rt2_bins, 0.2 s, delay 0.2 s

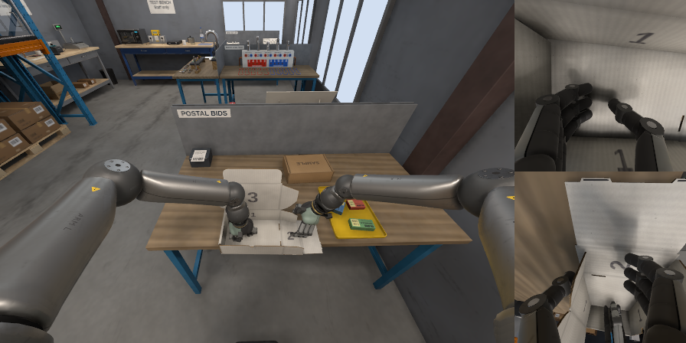R 577 -182 49, 15 38 -91, -98 -3 -18, 72, tips 0 -46 145, 23 44 147, 0 44 146, -23 44 146. L 545 44 26, 20 -4 -98, -3 -100 3, 23, tips 0 21 145, 23 -21 146, 0 -20 146, -23 -19 146. Base. Camera 137 -4 746, 75 -2 -66, -3 -100 0

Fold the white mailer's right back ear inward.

0 114 142 130 122 139 132 110 128 129 129 128 128 128 128 128 128 128 128 128 128 128 128 128 128 128 207 128 128 128 128 128 128 128 128 128 128 128 128 128 128 128
